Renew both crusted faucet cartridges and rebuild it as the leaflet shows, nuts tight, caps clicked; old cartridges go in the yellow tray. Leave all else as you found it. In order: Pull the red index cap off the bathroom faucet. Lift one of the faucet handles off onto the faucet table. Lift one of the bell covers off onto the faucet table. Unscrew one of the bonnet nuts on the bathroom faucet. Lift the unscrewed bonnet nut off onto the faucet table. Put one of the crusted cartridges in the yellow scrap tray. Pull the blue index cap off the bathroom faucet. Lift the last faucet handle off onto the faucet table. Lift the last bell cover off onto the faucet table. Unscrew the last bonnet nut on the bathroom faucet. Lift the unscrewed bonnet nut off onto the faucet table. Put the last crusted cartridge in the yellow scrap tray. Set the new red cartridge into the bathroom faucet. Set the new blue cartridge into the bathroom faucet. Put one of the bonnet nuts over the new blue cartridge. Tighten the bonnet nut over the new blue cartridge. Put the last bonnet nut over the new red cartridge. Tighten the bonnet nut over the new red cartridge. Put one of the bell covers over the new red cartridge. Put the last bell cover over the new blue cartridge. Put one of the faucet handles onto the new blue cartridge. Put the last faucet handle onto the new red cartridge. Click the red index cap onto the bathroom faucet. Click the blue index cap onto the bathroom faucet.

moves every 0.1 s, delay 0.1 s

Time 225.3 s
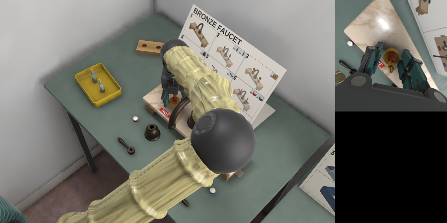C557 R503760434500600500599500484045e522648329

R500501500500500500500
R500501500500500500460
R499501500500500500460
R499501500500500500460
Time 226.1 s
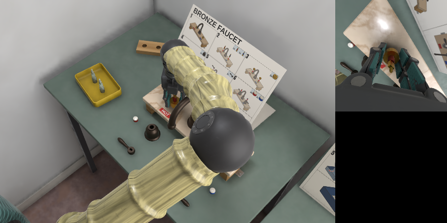C557 R503760434500600500597500475033e521647329

R500501500500554500500e474475509
R500501500500556500500
R500501500500555500500e468475512
R500501500500555500500e467476513
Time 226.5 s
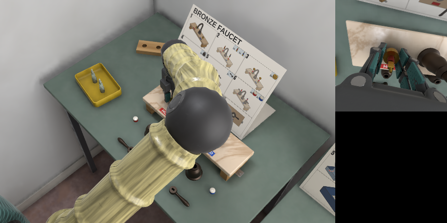C557 R503760434500600500548500412033e511637334

R500501500500555499500e463476515
R500501500500552499500
R500501500500542499500
R500501500499532499500e475488511
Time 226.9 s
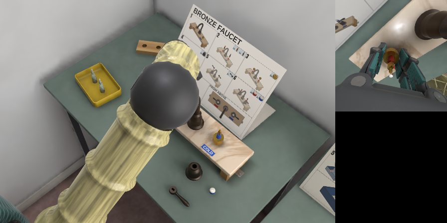C557 R503760434499600500471500404033e496628340

R500501500499529499500
R500501500500528500500
R500501500499528500500
R500501500499528500500e477492510
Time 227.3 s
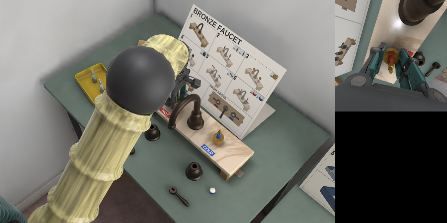C557 R503760434500600500430500429033e484623346

R500501500500500500500
hold
hold
hold
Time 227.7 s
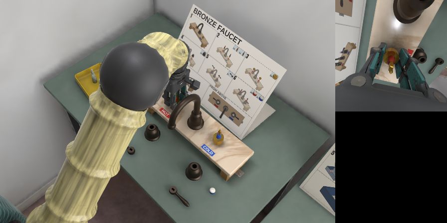C557 R503760434499600500429499429033e484623346

hold
R500501500500501500500
R500501500500511500500
R500501500500520500500
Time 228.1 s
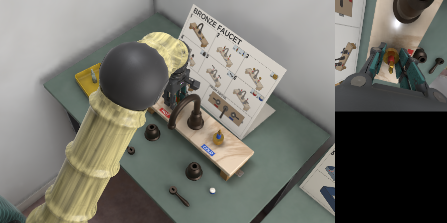C557 R503760434499600500427499431033e484623346

R500501500500515500500
R500501500500507500500
hold
hold
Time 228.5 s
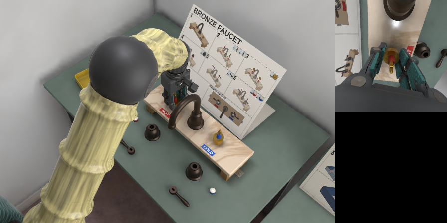C557 R503760434499600500417499444033e479622349

R500501500500508499500e495497501
R500501500500514499500
R500501500500511500500
hold
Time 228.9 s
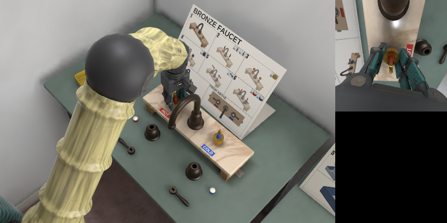C557 R503760434500600500411500454033e478621349

hold
R500501500500502500532
hold
hold
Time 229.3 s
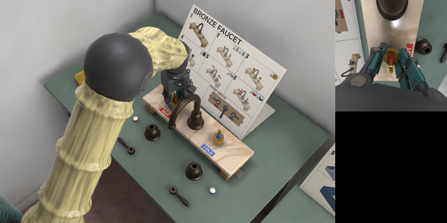C557 R503760434500600500411500455037e477621350

R500501500
hold
hold
R499496500
R499487500
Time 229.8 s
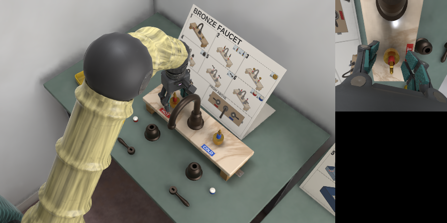C557 R503760434500600500410500456065e477621350

R499475499500498500500
R498465498500496500500e495487477
R496465496500492500500e499488474
R494474495500487500500e503491476
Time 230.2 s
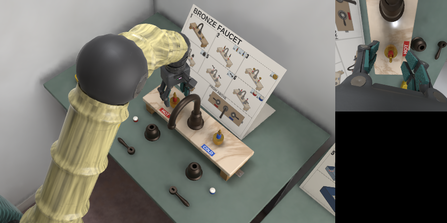C557 R503748434500600500412500452065e475616341

R492486492500478500500e510495478
R488496489500467500500e519500477
R484500486500459500500e525503475
R483501484500456500500e529506474
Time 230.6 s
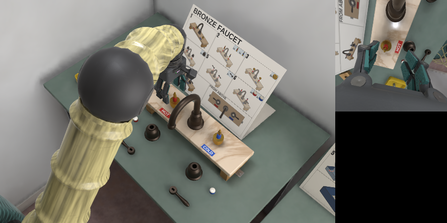C557 R498742430500600501438500421065e482615331

R483502485500456499500e530509475
R483505486500457499500e529511478
R484515486499459500500e529515486
R484531486499459500500e529519496
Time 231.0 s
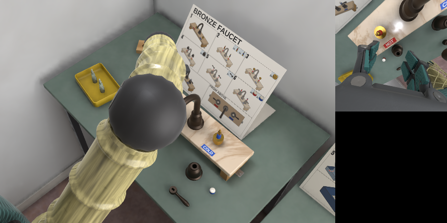C557 R491744423500600501500501400065e495620322

R485543487500459500500e529522503
R485545487500460500500e528523507
R487539489500468500500e522520508
R491529492500480500500
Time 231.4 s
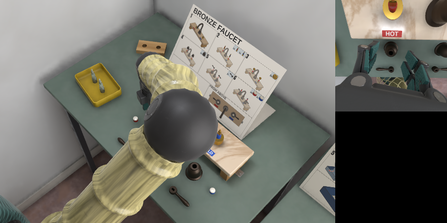C557 R485759418500600500552500415065e504628325

R495518496500490500500
R498508499500496500500
hold
R500500500
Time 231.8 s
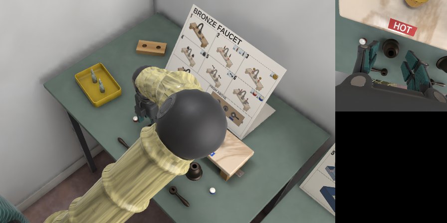C557 R482767416500600500569500427065e507632328

hold
hold
R499508500500501501500
R499517500
